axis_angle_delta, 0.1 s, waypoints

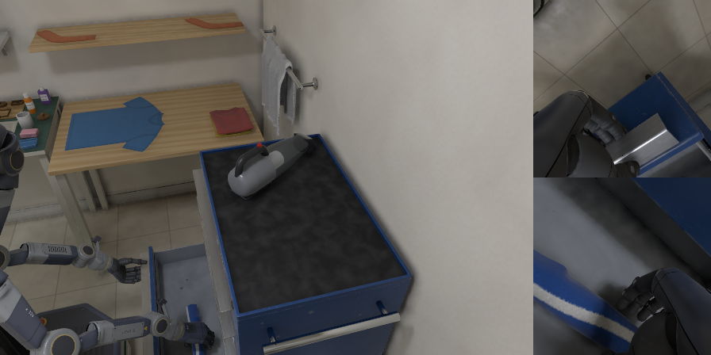R 563 -193 468, 0 0 -100, 100 7 0, 49, tips 15 15 124, 21 78 126, 4 78 125, -13 79 121, -28 81 109. L 404 139 533, 99 0 -14, 14 0 99, 9, tips 15 -27 124, 20 -54 125, 5 -48 123, -13 -53 122, -27 -62 109. Base. Camera 609 -949 1826, 20 74 -64, 97 -26 0

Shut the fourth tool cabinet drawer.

right position: -0.3 0.0 3.8; rotation: -0.44 0.71 -0.54 0.2; gripper: 4.9; thumb: 0.0 0.0 0.0; index: 0.0 0.0 -0.1; middle: 0.0 0.0 0.0; ring: 0.0 -0.1 0.0; little: 0.0 0.0 -0.1
left position: -0.1 0.1 -0.1; rotation: -0.19 0.96 -0.21 1.1; gripper: 0.0; thumb: 0.5 -3.5 -1.5; index: -0.1 2.1 -0.9; middle: 0.0 0.5 -0.3; ring: 0.1 0.5 -0.2; little: 0.1 0.2 0.0
base: 0.0 0.0 0.0
